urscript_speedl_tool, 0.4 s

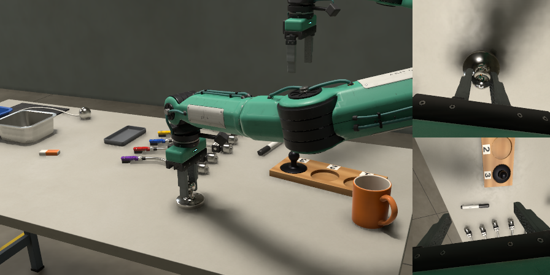R 236 308 1305, 0 100 0, -51 0 -86, 110. L -71 556 1085, -1 100 0, -51 -1 -86, 29. Camera 594, -2 36 93, 100 5 0

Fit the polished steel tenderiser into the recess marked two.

speedl(in_tool([0.000, 0.000, 0.000, 0.00, 0.00, 0.00]), a=5) # right
rq_move(0) # right
speedl(in_tool([0.002, -0.002, -0.004, 0.00, 0.00, 0.00]), a=5) # left
rq_move(210) # left
